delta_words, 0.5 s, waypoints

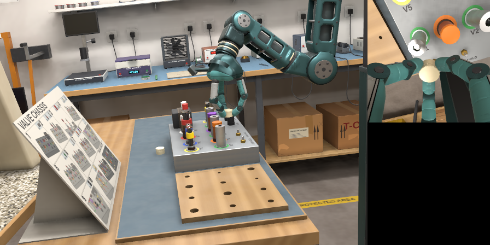R 93 295 1156, -1 100 0, 72 1 69, 20, tips 0 -17 152, 16 9 152, -17 10 152. Base. Camera 452, -3 26 96, 99 10 0

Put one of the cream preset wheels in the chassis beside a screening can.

R right 39 down 52 away 1 ccw 2 tipright 1 close 15t500516491i480488487m521488487 B500500500
